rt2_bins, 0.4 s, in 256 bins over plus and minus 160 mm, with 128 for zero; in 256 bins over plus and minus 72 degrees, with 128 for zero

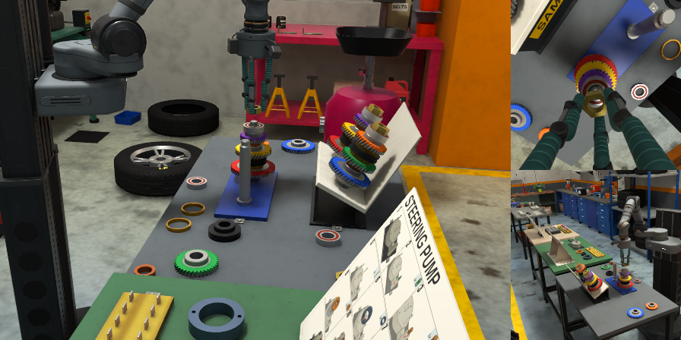R 493 -21 184, 0 0 -100, -42 -91 0, 35. Base. Camera 216 -1430 583, 18 91 -38, 98 -19 2

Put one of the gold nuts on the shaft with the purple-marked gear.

0 128 128 121 128 128 128 204 128 128 128
